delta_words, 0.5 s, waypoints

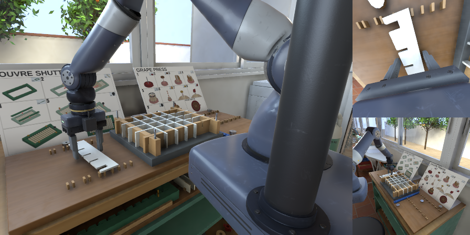R -265 278 547, 0 100 0, 69 0 72, 62. Base. Camera 317, 0 29 96, 100 -2 0

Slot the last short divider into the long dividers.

R down 4 away 1 tipaway 0 close 40 B500500500
